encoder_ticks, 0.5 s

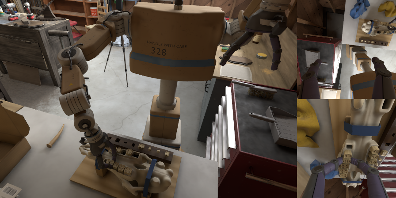R joints 73 25 -88 58 -65 5 -49, 483 -195 156, 5 33 -94, -99 17 0, 14, tips 0 -16 145, 0 15 145. L joints 158 15 -130 91 -81 64 -123, 341 228 575, 0 0 -100, 0 -100 0, 126, tips 0 75 146, 0 -74 147. Torso joints 698. Base. Camera 858 -9 806, -78 -9 -62, -15 99 3
2881,2331,1052,2708,1310,2100,1490,14,0,-16,145,0,15,145,3849,2219,573,3087,1127,2771,648,126,0,75,146,0,-74,147,698,0,0,2048

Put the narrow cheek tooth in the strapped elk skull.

2880,2336,1054,2721,1309,2092,1497,32,0,-29,145,0,28,146,3851,2220,574,3088,1127,2771,648,126,0,75,146,0,-74,147,698,0,0,2048
